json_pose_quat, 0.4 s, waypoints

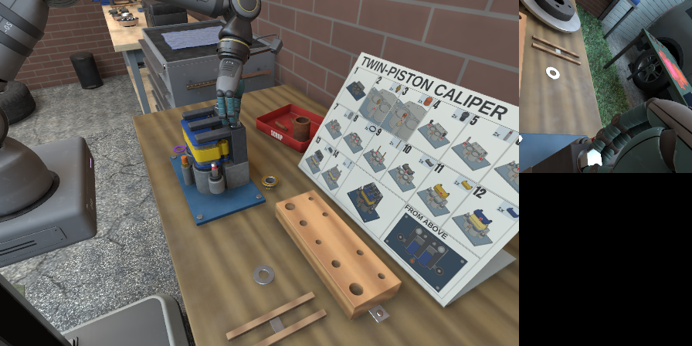R 483 -47 175, -1 0 -100, -70 -71 0, 9, tips 13 28 104, 20 50 104, 7 50 106. Base. Camera 305 -563 457, 32 72 -62, 90 -43 -3
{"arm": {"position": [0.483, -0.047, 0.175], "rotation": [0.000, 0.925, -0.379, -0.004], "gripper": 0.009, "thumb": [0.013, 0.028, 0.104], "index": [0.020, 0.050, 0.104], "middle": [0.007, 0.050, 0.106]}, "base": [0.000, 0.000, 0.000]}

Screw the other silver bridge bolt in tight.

{"arm": {"position": [0.486, -0.050, 0.175], "rotation": [-0.001, 0.831, -0.556, 0.002], "gripper": 0.000, "thumb": [0.016, 0.056, 0.090], "index": [0.018, 0.038, 0.100], "middle": [0.004, 0.032, 0.096]}}
